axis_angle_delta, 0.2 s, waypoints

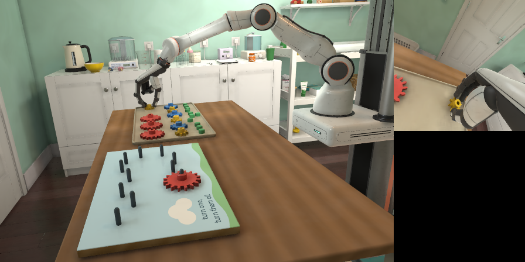R 808 -336 36, 1 0 -100, 94 -34 1, 30, tips 22 40 176, 34 92 178, 9 92 178, -14 57 94, -31 56 84. Base. Camera 813 1089 348, -15 -94 -31, -98 18 -5

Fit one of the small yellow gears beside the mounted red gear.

position: 0.0 0.0 0.0; gripper: 2.3; thumb: 0.0 0.4 0.0; index: 0.0 -0.6 0.0; middle: 0.0 -0.5 0.0; ring: 0.0 0.0 0.0; little: 0.0 0.0 0.0
base: 0.0 0.0 0.0
